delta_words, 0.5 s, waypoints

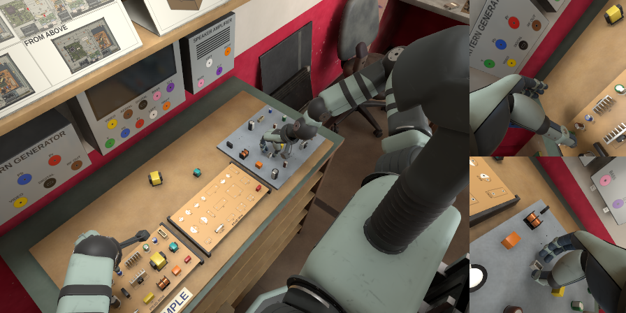R 144 858 715, 0 100 0, -75 0 66, 22, tips 12 22 104, 20 57 106, 6 56 106, -9 34 55. L -288 747 301, 0 100 0, 75 0 -66, 81, tips 13 10 103, 18 -89 104, 3 -89 105, -11 -90 102. Base. Camera 904, 2 78 63, 100 -3 0

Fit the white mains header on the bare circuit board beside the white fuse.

R down 10 tipaway 0 close 17t500508500i500491500m500491500r500500500 L right 0 tipaway 0 B500500500
